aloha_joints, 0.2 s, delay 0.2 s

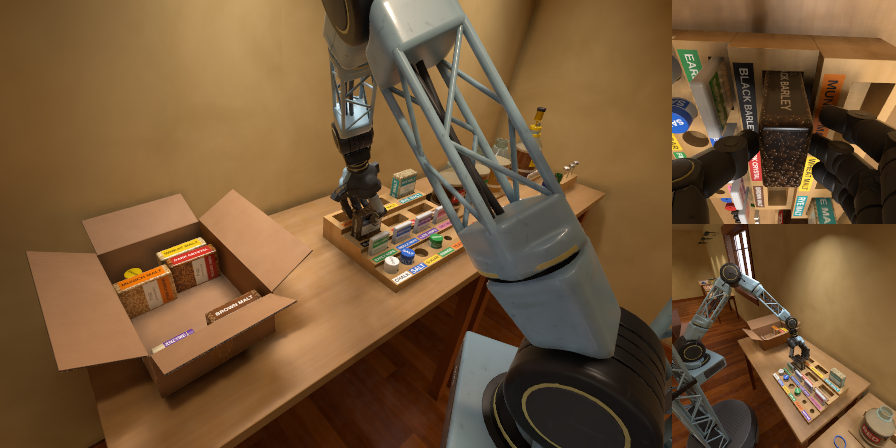R joints 16 40 -38 107 9 32 -24, 486 -533 128, -12 -32 -94, 89 -46 4, 40, tips 0 -34 177, 30 40 178, 0 30 180, -30 40 178. Torso joints 503. Base. Camera 231 338 667, 32 -78 -54, -91 -40 5
[0.273, 0.690, -0.660, 1.861, 0.159, 0.562, -0.425, 0.26, 0.000, -0.034, 0.177, 0.030, 0.040, 0.178, 0.000, 0.030, 0.180, -0.030, 0.040, 0.178, 0.503, 0.000, 0.000, 0.000]

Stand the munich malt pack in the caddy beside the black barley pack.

[0.253, 0.643, -0.687, 1.847, 0.132, 0.621, -0.419, 0.32, 0.000, -0.037, 0.176, 0.030, 0.037, 0.178, 0.000, 0.035, 0.178, -0.030, 0.039, 0.178, 0.503, 0.000, 0.000, 0.000]
